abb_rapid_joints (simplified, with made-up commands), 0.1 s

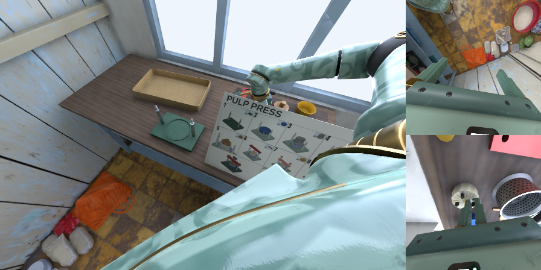R joints 103 71 -122 104 -131 93 -49, 396 -461 62, -17 -25 -95, 85 -52 -1, 9. L joints 104 3 70 104 29 137 18, 326 553 330, 0 0 -100, 0 100 0, 110. Torso joints 276. Base. Head -28 58. Camera 153 -32 556, 47 -25 -85, -47 -88 0
T_ROB_R: MoveAbsJ [102.6,70.6,-122.3,104.0,-131.2,92.6,-48.7], v10, fine, tool0;
T_ROB_R: g_MoveTo 8.7;
T_ROB_L: MoveAbsJ [104.4,3.2,70.4,104.3,28.6,137.3,18.3], v10, fine, tool0;
T_ROB_L: g_MoveTo 110.0;
Set_torso [275.7];
Set_base [0.0,0.0,0.0];
Set_head [-28.1,58.0];

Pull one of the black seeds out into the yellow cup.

T_ROB_R: MoveAbsJ [104.0,72.6,-122.3,104.5,-131.3,93.4,-50.8], v80, fine, tool0;
T_ROB_R: g_MoveTo 8.3;
T_ROB_L: MoveAbsJ [104.5,3.2,70.4,104.4,28.5,137.2,18.2], v10, fine, tool0;
Set_head [-27.9,58.0];
